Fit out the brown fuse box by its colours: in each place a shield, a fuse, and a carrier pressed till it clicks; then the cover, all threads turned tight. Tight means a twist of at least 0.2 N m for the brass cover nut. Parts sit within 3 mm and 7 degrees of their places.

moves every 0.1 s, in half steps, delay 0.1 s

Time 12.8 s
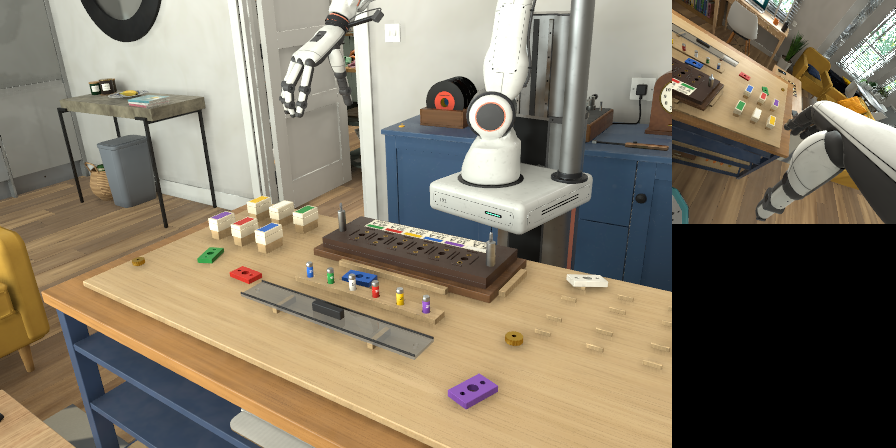C522 R485566621500600500422500437136t521485675i530648677m506649678r482650673l460647646e606490615

hold
B504500506
B513500520
B524501538
B533502551
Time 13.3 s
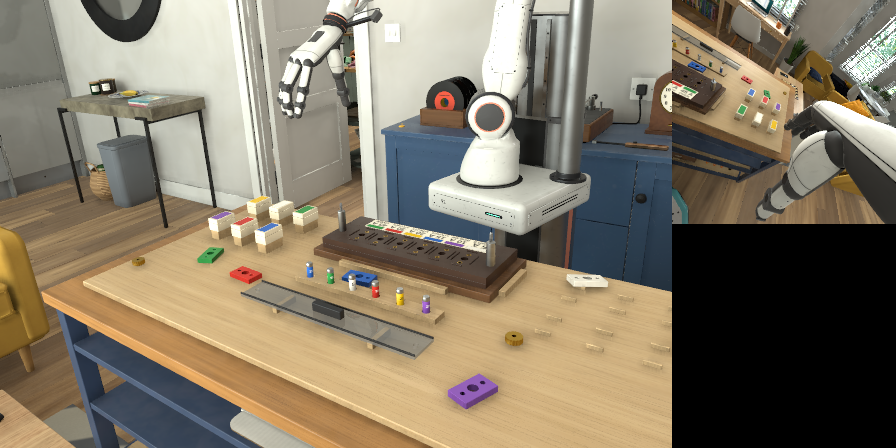C522 R482566611500600499426499433136t521484675i530648677m506649678r482650673l460647646e602490612

B536502555
B534502552
B526502542
B515501524
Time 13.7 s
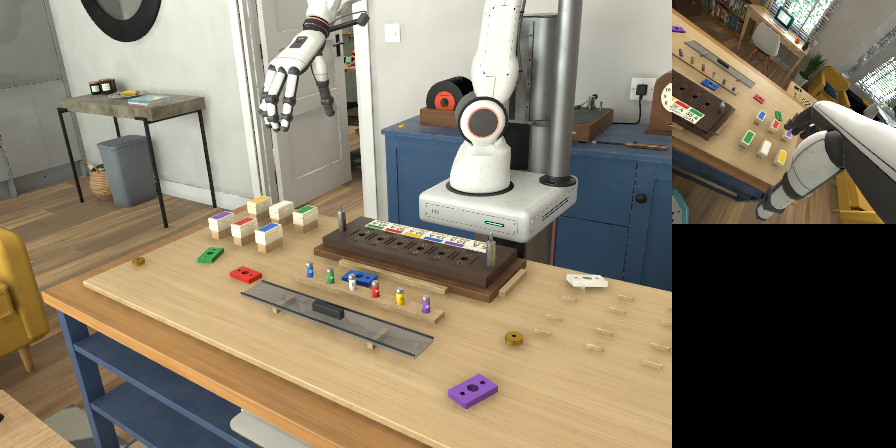C522 R475566582500600500437500422136t521484675i530649677m506649678r482650673l460647646e595490602

hold
hold
hold
hold
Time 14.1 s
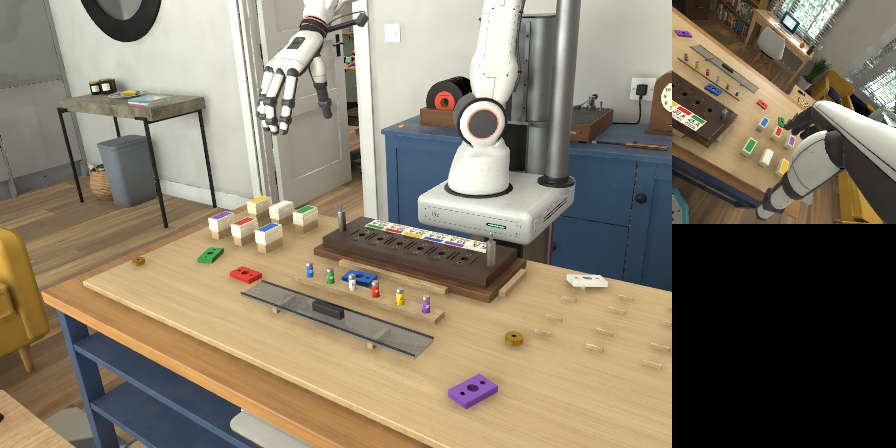C522 R476566580500600500438500421136t521484675i530649677m506649678r482650673l460647646e594490601

hold
R500504500
R500516500e500518500
R500534500e500536500
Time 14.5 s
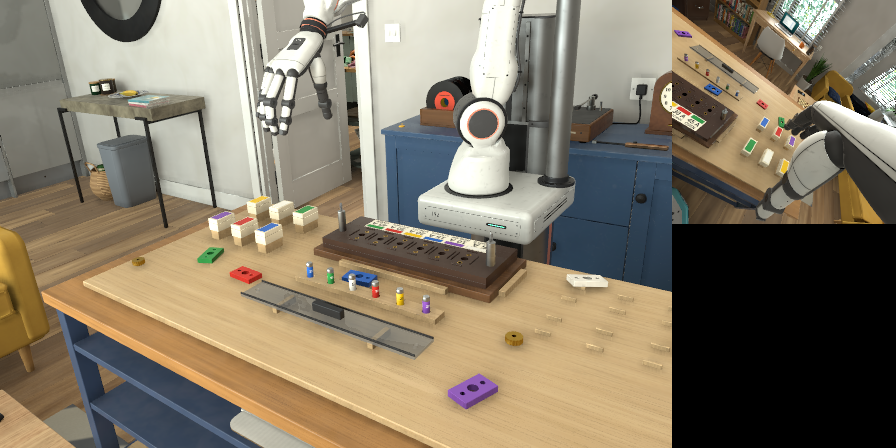C522 R476568580500600500438500421136t521484675i530649677m506649678r482650673l460647646e594491601

R502544500e500544500
R500544500e500542500
R500538500e500542500
R500524500e502532500
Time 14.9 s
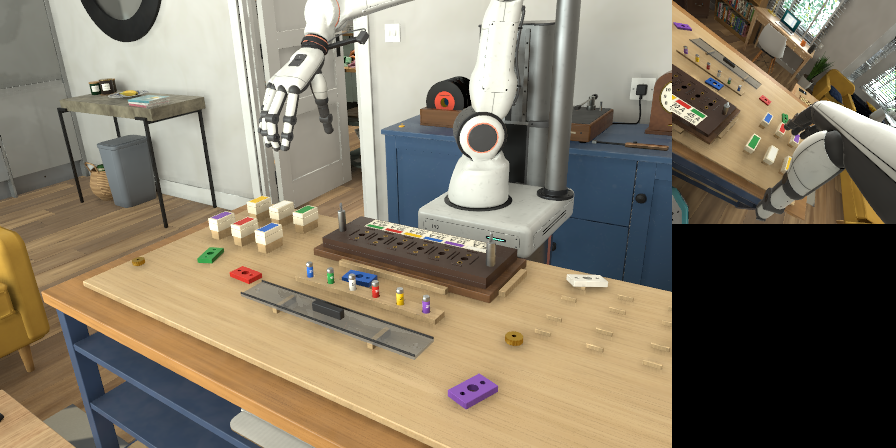C522 R476578580500600500438500421136t521484675i530649677m506649678r482650673l460647646e594501601

hold
hold
hold
hold
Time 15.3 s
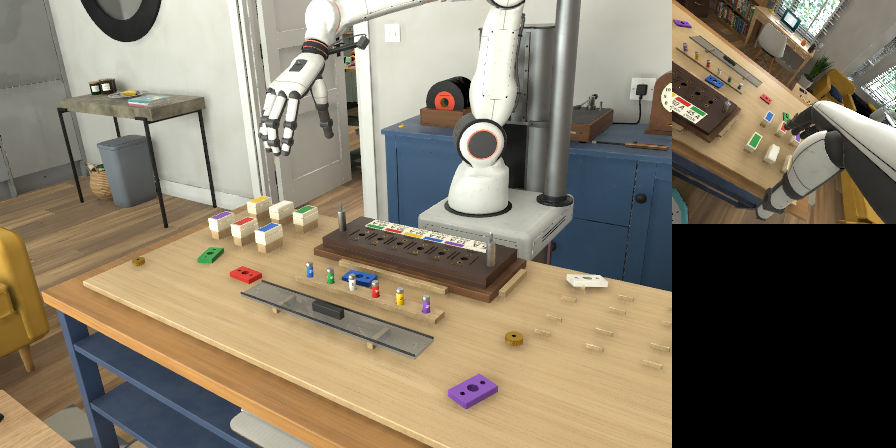C522 R475578580500600500438500422136t521484675i530649677m506649678r482650673l460647646e594502601

hold
Rm500499500
Ri498500500m500483501r500491501l500499501
Ri495500500m500440482r500454496l502475509
Ri493500499m502420448r502415462l507431500
Ri494500499m503441437r503427433l510414462
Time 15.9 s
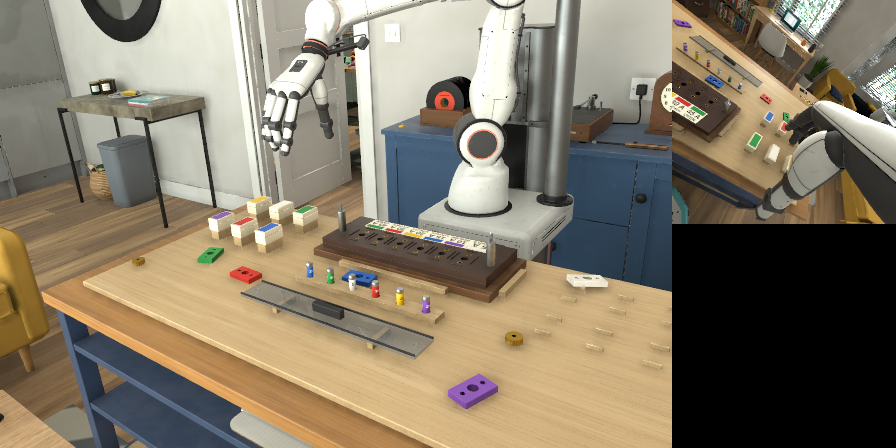C522 R476578580500600500438500422110t521484675i525648677m506584655r483593663l463611655e594502601

Rm502477456r502465433l506444435
Rm501495482r501493463l502483445
Rm501499492r501499488l501500479
Rm500501494r501500497l501500497
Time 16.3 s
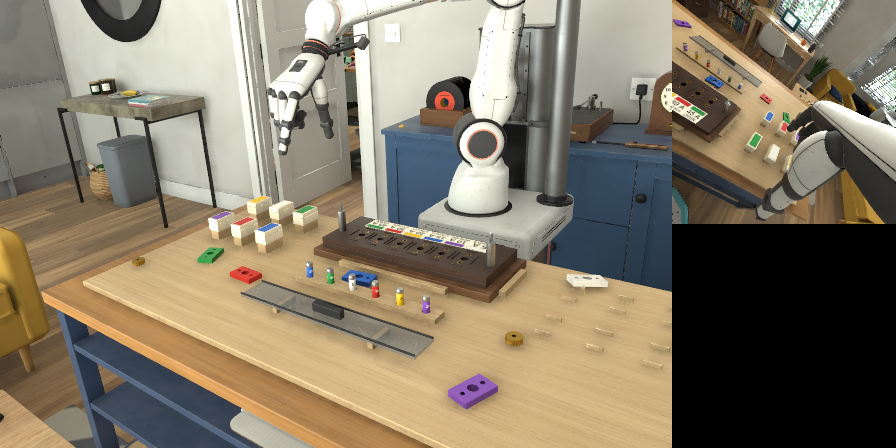C522 R476578580500600500438500422099t521484675i521648676m509561608r486557596l470554589e594502601

Rm500501496r500500498l501500497
Rr500500498l500501496
hold
R500494498t500504501i500489502
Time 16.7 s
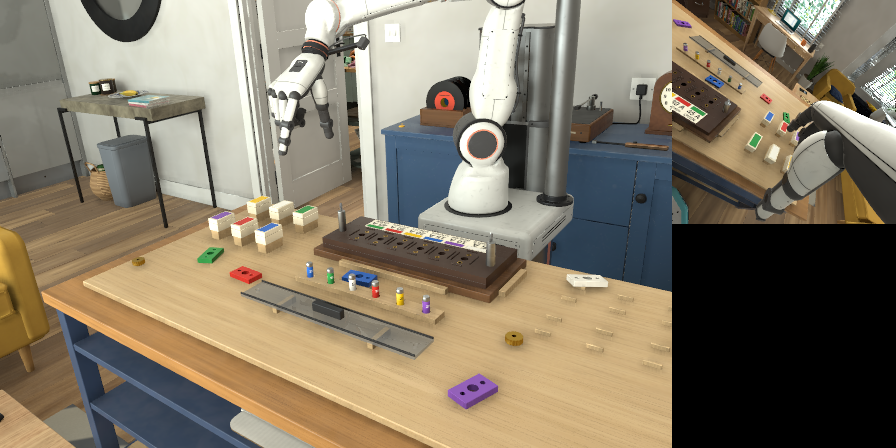C522 R476578580500600500438500422100t521484675i521648676m509562606r486557594l470555585e594502601

R497482495t500509501i500483502
R486476486500498500500t500512501i500483501
R463492462500492500500t500513500i500487500
R442514441500486500500t500512500i500487500
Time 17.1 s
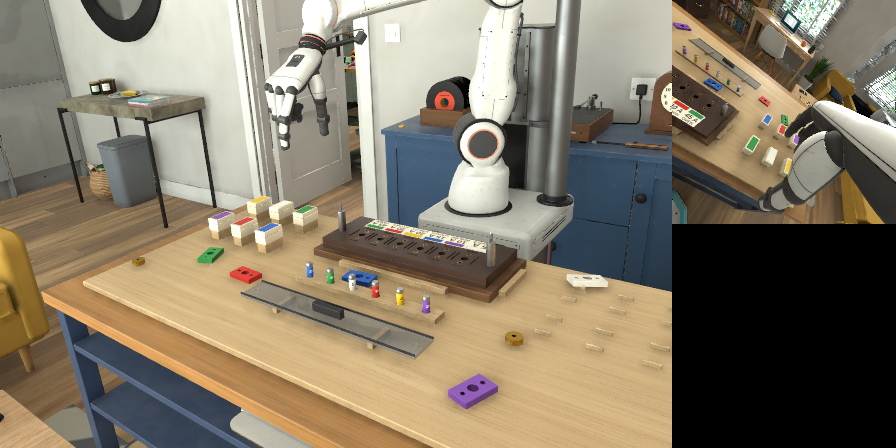C522 R470576574500600500441500419072t522500677i522625678m509562606r486557594l469555585e590502602

R429530431500484500500t500513500i500494500
R427534429500484502500t500513500i500495500
R430536427498484502500t500507500i500492500m500500499r500500499l501500499
R430536427498484502500t500499500i500499500m500499500r500501500
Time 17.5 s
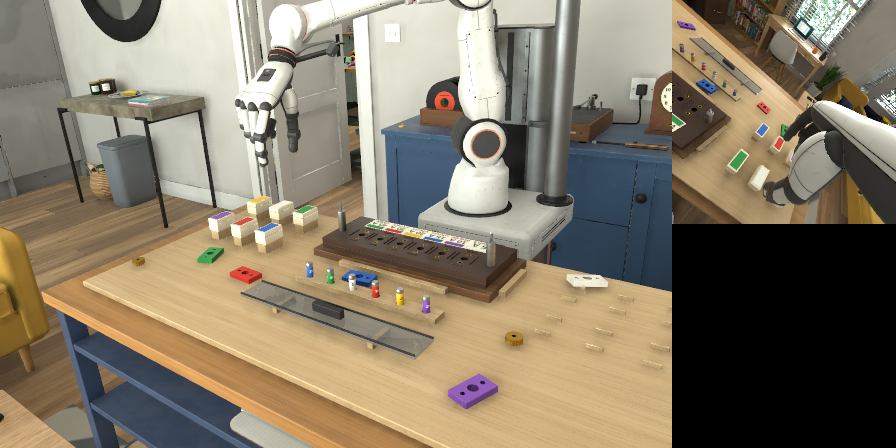C522 R456582561501600501450501413055t522513677i522617678m509562605r486557594l470555585e569502601

R428538427497484504500t500502500i500501500m500500501r500500501
R429536429497484504500r500500501
R427536429497484504500
R427538429497484504500
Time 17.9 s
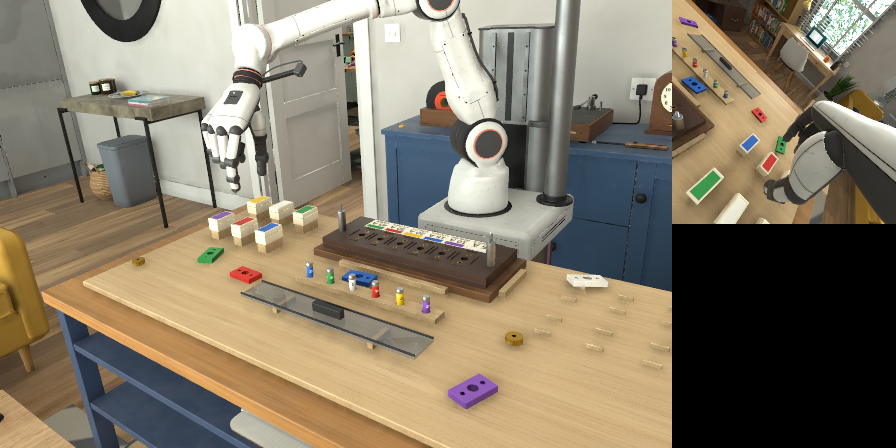C522 R440590545501600501462501408054t522514677i522618678m509562606r486557594l470555584e548508596

R431544430498484502500m500500499
R438552437498486502500
R454566453497490504500
R472570472
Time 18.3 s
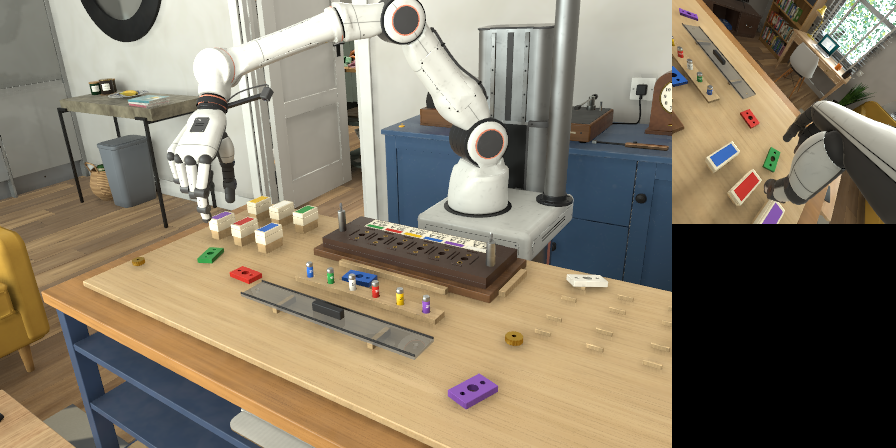C522 R427602532502600501472502404054t522515677i522618678m509562605r486557594l470555584e529519590

R488558486497498504500
R498536498
R502514502
R502502502
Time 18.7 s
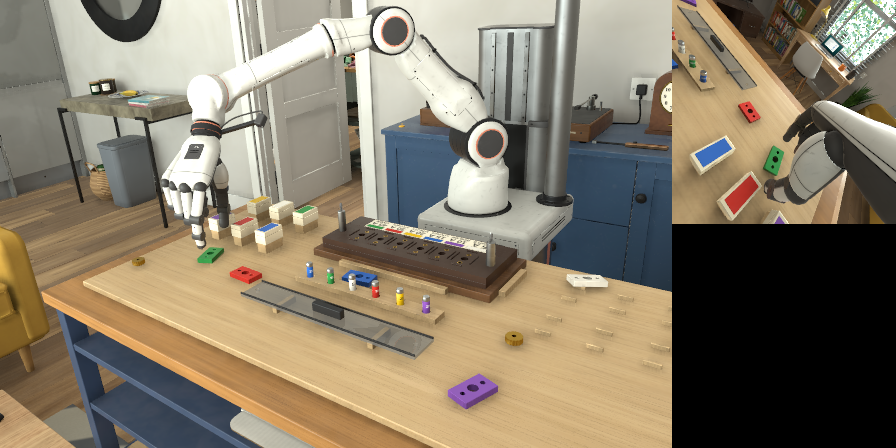C522 R425611530501600501473501404054t522515677i522618678m509562605r486557594l470555584e526521588

hold
Rt500502500i500498500
Rt500509500i500491500m500500498r500500498l500500499
Rt500502500i500498500m500500501r500500499l500501500
Rm500500501r500500501l500500501
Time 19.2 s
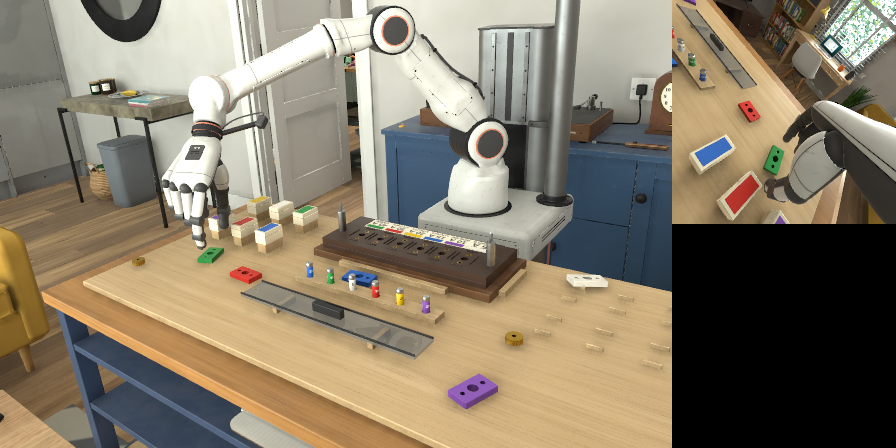C522 R425611530500600500473500404046t522520677i522613678m509562604r486557593l470555584e526521589

Rr500500501l500500501
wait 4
R504496501
hold
R504496501
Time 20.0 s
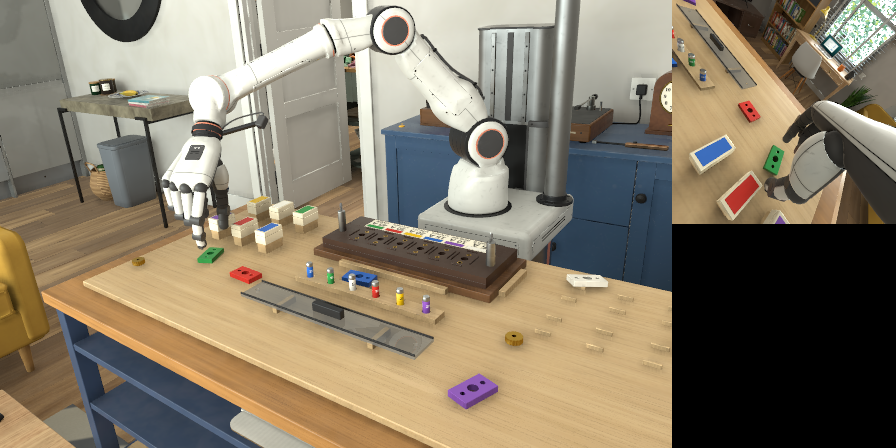C522 R425611530500600500473500404050t522517677i522616678m509562606r486557594l470555585e526521589

hold
hold
R498510498500498500500
R495522495498494500500
R497530495
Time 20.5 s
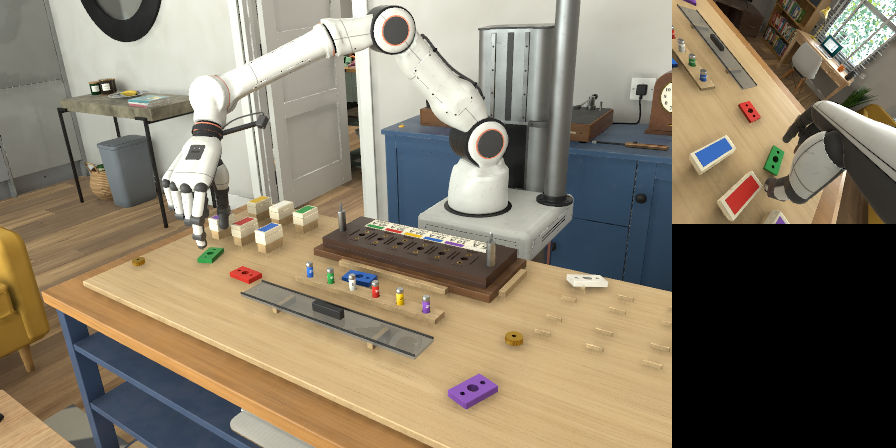C522 R425613530500600500474500404050t522517677i522616678m509562606r486557594l470555585e525523588

R500528500
R502522502
R502516502
hold
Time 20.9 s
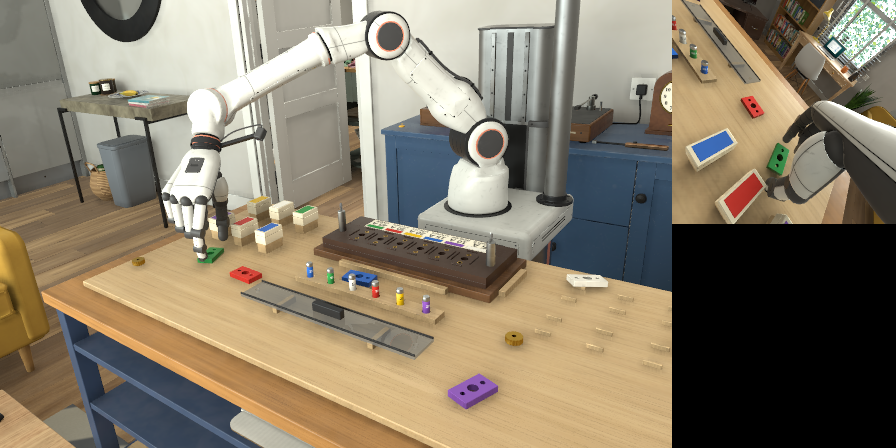C522 R424619529501600500475500403050t522517677i522616678m509562606r486557594l470555585e523524588

hold
hold
R502500500
R502504500
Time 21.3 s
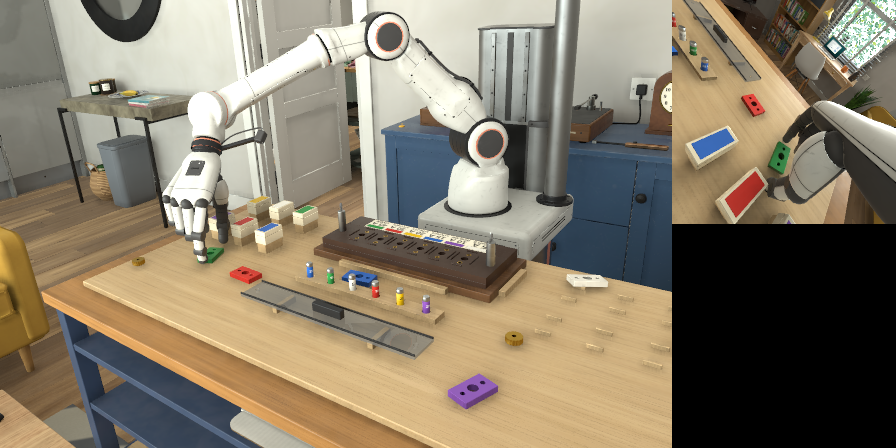C522 R424619529500600500475500403050t522517677i522616678m509562606r486557594l470555585e523524588

R502506500
R502504500
hold
R504500501i500501500
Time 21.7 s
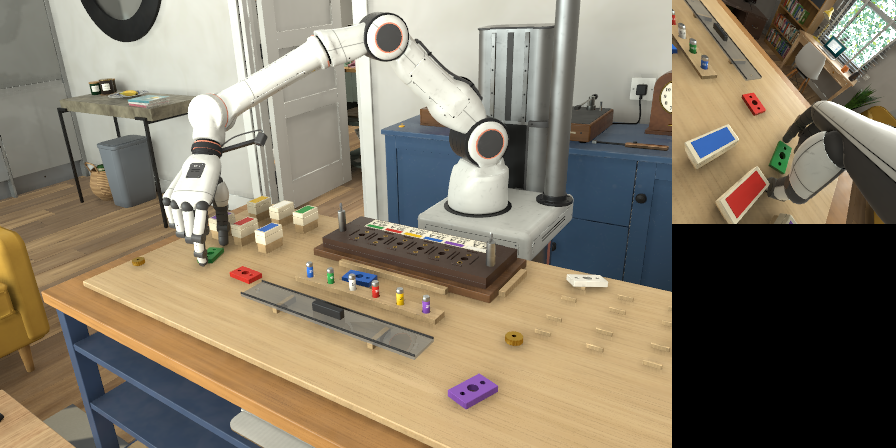C522 R424620529500600500475500403050t522517677i521616678m509562606r486557594l470555585e523524588

hold
hold
R502504500t500499500
R502506500
R502508500
R502512500
hold
Ri499502501
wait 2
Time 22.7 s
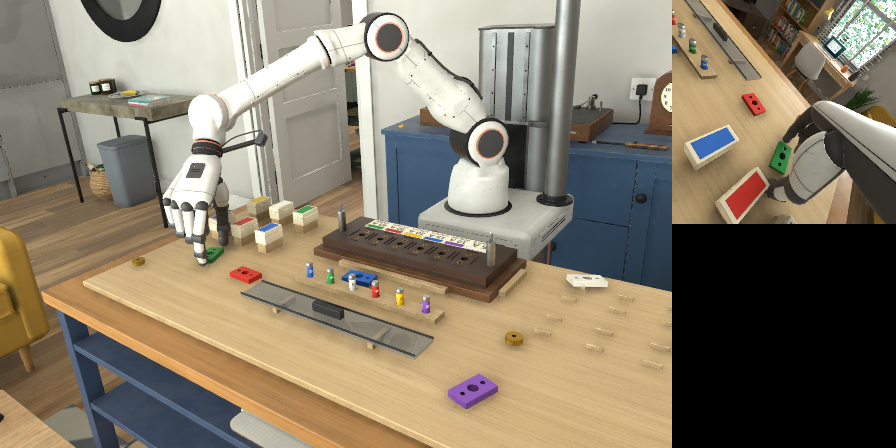C522 R424620529500600499475499403051t521516676i521615678m509562606r486557594l470555585e523525588

R495506495502500500500i500503500
R487500490i500504500
R489500492
R498500498
